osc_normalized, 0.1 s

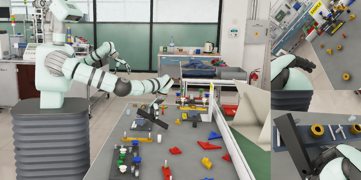R 535 -124 878, 0 -45 -89, -40 82 -41, 5, tips 13 31 104, 20 48 105, 5 48 105. L 401 412 1038, 0 0 -100, -98 17 0, 81, tips 13 10 103, 18 -89 104, 3 -90 105. Base. Camera 231 -1566 1382, 13 96 -23, 99 -13 1

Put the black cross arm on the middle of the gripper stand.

[0.036, 0.000, 0.034, 0.052, -0.054, -0.026, 1.00, 0.000, 0.000, 0.000, 0.003, -0.009, 0.003, 0.000, 0.000, 0.000, 0.000, 0.000, 0.000, 0.000, 0.000, 0.000, -1.00, 0.000, 0.000, 0.000, 0.000, 0.000, 0.000, 0.000, 0.000, 0.000, 0.000, 0.000, 0.000]
